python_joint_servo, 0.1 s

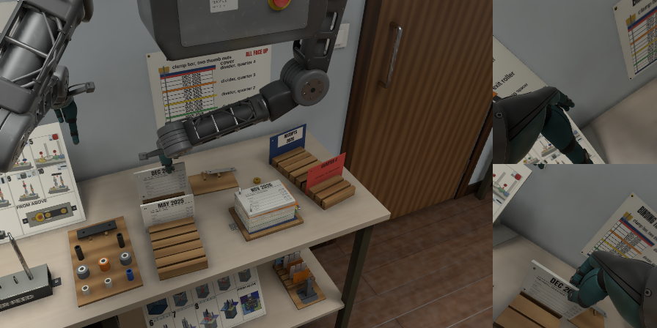R joints 2 0 -87 78 -43 -83 98, 204 126 152, 13 -2 -99, 99 -7 13, 0, tips 15 38 124, 23 53 126, 6 54 125, -10 42 57. L joints -54 35 13 134 18 -45 22, 284 347 295, 0 0 -100, -100 0 0, 96, tips 15 12 123, 21 -106 124, 4 -106 125, -13 -107 122. Torso joints 681. Base. Camera -777 295 915, 73 -31 -61, -39 -92 0
right.servo_j([0.039, -0.007, -1.524, 1.363, -0.746, -1.452, 1.718])
right.gripper.move(0.000)
right.move_thumb(0.015, 0.038, 0.124)
right.move_index(0.023, 0.053, 0.126)
right.move_middle(0.006, 0.054, 0.125)
right.move_ring(-0.010, 0.042, 0.057)
left.servo_j([-0.939, 0.603, 0.230, 2.344, 0.317, -0.787, 0.378])
left.gripper.move(0.096)
left.move_thumb(0.015, 0.012, 0.123)
left.move_index(0.021, -0.106, 0.124)
left.move_middle(0.004, -0.106, 0.125)
left.move_ring(-0.013, -0.107, 0.122)
torso.move(0.681)
base.move(0.000, 0.000, 0.000)

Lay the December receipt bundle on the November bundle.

right.servo_j([0.038, 0.032, -1.518, 1.571, -0.733, -1.578, 1.601])
right.move_thumb(0.017, 0.060, 0.115)
right.move_index(0.021, 0.041, 0.121)
right.move_middle(0.005, 0.043, 0.120)
left.servo_j([-0.938, 0.603, 0.229, 2.344, 0.316, -0.788, 0.379])
